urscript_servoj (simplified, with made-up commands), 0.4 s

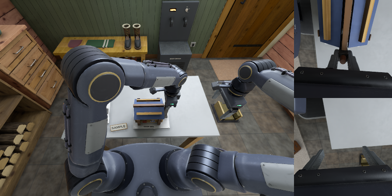R joints -57 -18 -60 116 -37 76 -82, 304 -351 214, 0 0 -100, 100 0 0, 99. L joints -55 46 -8 91 -9 58 144, 357 -122 143, 0 0 -100, 100 -1 0, 21. Torso joints 424. Base. Camera 42 -4 693, 55 -1 -83, -2 -100 0
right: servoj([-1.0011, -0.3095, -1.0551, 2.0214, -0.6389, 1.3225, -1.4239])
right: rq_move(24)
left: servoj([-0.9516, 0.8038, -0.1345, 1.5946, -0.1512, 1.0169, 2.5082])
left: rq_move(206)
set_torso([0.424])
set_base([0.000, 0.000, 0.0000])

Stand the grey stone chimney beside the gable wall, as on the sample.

left: servoj([-0.9550, 0.8152, -0.1396, 1.6103, -0.1562, 0.9862, 2.5138])
left: rq_move(157)
set_base([0.000, 0.000, -0.0002])
